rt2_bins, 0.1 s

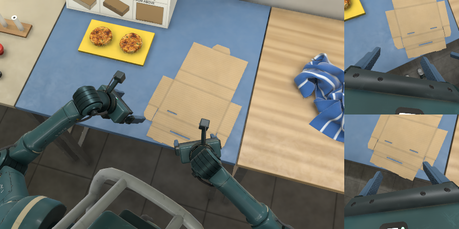R 446 -35 118, 53 26 -81, 43 -90 0, 100. L 488 179 156, 41 -30 -86, -58 -81 0, 100. Base. Camera 67 -105 1184, 38 14 -91, 28 -96 -3

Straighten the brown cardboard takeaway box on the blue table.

0 133 130 125 128 128 128 23 128 128 128 128 128 128 23 128 128 128
